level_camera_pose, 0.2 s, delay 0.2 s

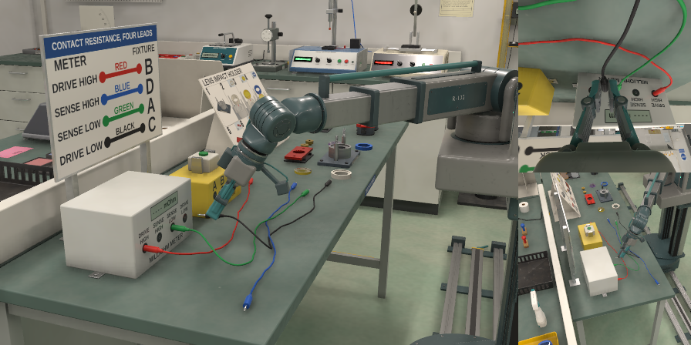R -90 445 1164, -51 86 6, -13 0 -99, 11. Base. Camera 530, 0 30 95, 100 0 0
R477611541449586506487500401011 B500500500

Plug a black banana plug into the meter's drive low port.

R471617546452586518465500406000
